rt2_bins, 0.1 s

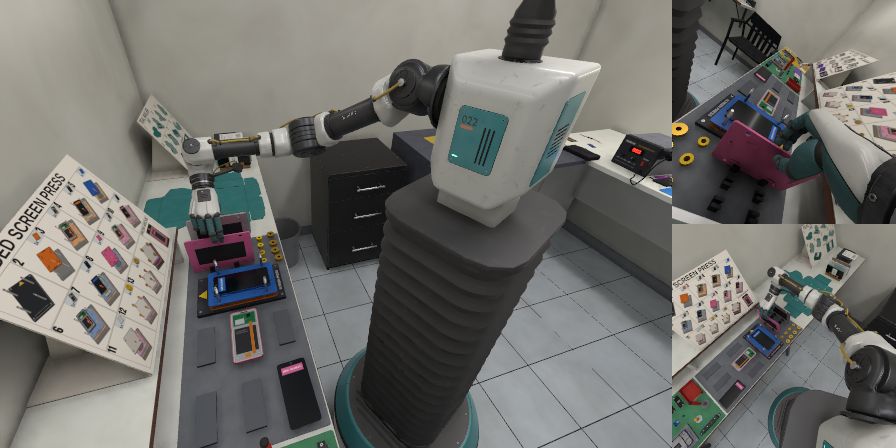R 392 -510 127, 8 19 -98, 40 89 21, 13, tips 15 33 124, 23 61 125, 6 61 125, -10 40 67, -21 39 60. Base. Camera 622 225 702, -55 -58 -60, -74 67 3

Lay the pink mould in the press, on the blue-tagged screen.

0 128 128 128 128 128 128 221 128 128 128 128 128 128 128 128 128 128 128 128 128 128 128 128 128 128
